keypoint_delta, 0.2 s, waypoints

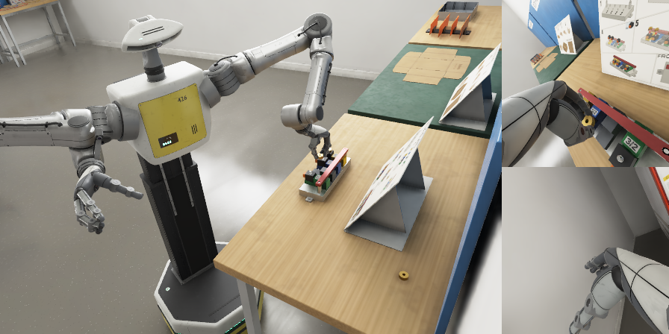R -352 508 620, 84 31 -44, -41 -17 -90, 104, tips 9 -10 133, 25 112 135, 7 113 135, -11 113 131. L 179 813 1199, -1 100 -1, -82 -1 -57, 17, tips 16 -34 133, 26 -67 135, 7 -68 135, -11 -47 60. Base. Camera 935, -6 57 82, 99 11 0

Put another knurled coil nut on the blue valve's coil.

R500500500501500500500500500 L513509532513500510488499494t499484495i498509497m499509496r500500500 B500500500
